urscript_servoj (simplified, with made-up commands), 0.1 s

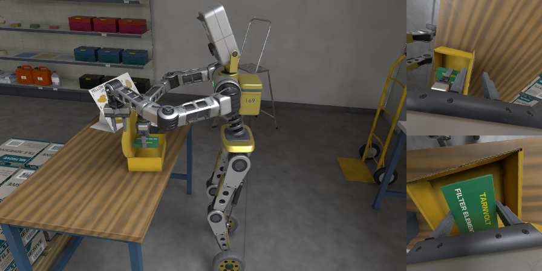R joints 79 1 -94 69 82 -82 70, 463 52 917, 0 0 -100, 2 100 0, 89. L joints 83 31 -66 69 81 -103 -54, 552 201 1066, 0 -9 -100, 100 1 0, 35. Torso joints 473. Base. Camera 202 1471 1723, -3 -88 -48, -100 2 3
right: servoj([1.3813, 0.0134, -1.6471, 1.1958, 1.4249, -1.4313, 1.2188])
right: rq_move(49)
left: servoj([1.4403, 0.5473, -1.1591, 1.2087, 1.4112, -1.7976, -0.9403])
left: rq_move(174)
set_torso([0.473])
set_base([0.000, 0.000, 0.0000])

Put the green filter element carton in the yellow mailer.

right: servoj([1.3153, -0.1151, -1.6618, 1.0164, 1.3875, -1.3833, 1.1610])
right: rq_move(53)
left: servoj([1.4409, 0.5455, -1.1593, 1.2075, 1.4111, -1.7978, -0.9396])
set_base([0.000, 0.000, 0.0001])
